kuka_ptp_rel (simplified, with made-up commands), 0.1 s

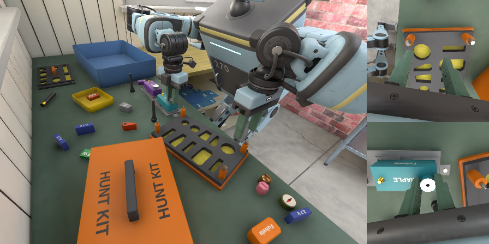R joints 130 16 -95 110 96 -85 81, 412 -7 62, 0 -1 -100, -23 97 0, 22. L joints 121 71 -69 129 102 -105 -30, 385 319 138, -1 1 -100, 100 0 -1, 45. Torso joints 322. Base. Camera 725 497 419, -47 -63 -62, -83 56 7

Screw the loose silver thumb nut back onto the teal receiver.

R: PTP_REL {A1 0.75, A2 0.08, A3 -0.44, A4 0.26, A5 0.53, A6 0.49, A7 11.21}
R: GRIP(15.8)
L: PTP_REL {A1 0.21, A2 -0.07, A3 0.17, A4 0.06, A5 0.23, A6 -0.20, A7 0.19}
SET_torso({t1 -1.3})
